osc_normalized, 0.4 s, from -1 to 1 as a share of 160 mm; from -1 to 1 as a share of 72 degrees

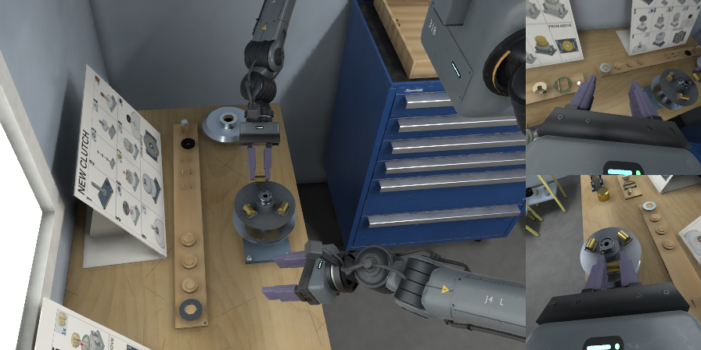R 423 -31 143, 5 82 -57, 100 -5 1, 25. L 424 287 215, 75 -33 -57, -41 -91 0, 60. Base. Camera 526 782 1073, -9 -65 -75, -99 10 3

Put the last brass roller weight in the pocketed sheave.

[-0.039, 0.038, -0.036, 0.000, -0.001, 0.034, 0.61, 0.000, 0.000, 0.000, 0.000, 0.000, 0.000, -0.28, 0.000, 0.000, 0.000]
